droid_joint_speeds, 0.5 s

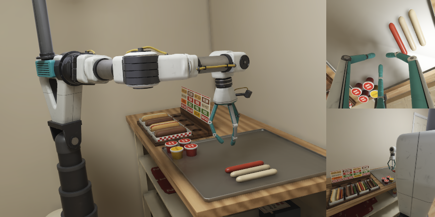R joints 81 104 -84 96 -89 83 -7, 337 -606 88, 4 -2 -100, -100 0 -4, 39, tips 0 -26 199, 22 13 200, -22 13 199. Torso joints 387. Base. Camera -625 -1296 504, 67 71 -23, 71 -70 -10

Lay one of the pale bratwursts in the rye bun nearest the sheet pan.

[-0.08, -0.02, -0.01, -0.64, 0.10, 0.01, -0.62, 0.78, 0.000, 0.000, 0.000, 0.000, 0.000, 0.000, 0.000, 0.000, 0.000, 0.000, 0.000, 0.000, 0.000]
